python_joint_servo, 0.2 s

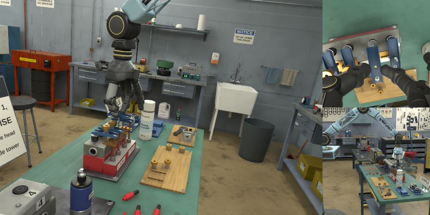R joints -7 47 -7 88 4 45 91, 813 8 174, 0 -5 -100, -4 -100 5, 16, tips 0 -22 175, 30 95 176, 0 18 177, -30 95 176. Torso joints 567. Camera 392 674 415, 36 -89 -27, -91 -40 12
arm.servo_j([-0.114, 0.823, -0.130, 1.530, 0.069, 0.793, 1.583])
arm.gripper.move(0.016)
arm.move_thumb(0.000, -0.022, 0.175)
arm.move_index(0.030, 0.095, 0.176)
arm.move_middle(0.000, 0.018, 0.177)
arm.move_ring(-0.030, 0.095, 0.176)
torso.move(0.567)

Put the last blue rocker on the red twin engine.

arm.servo_j([-0.112, 0.824, -0.126, 1.536, 0.054, 0.774, 1.551])
arm.gripper.move(0.001)
arm.move_thumb(0.000, -0.008, 0.170)
arm.move_middle(0.000, -0.003, 0.168)
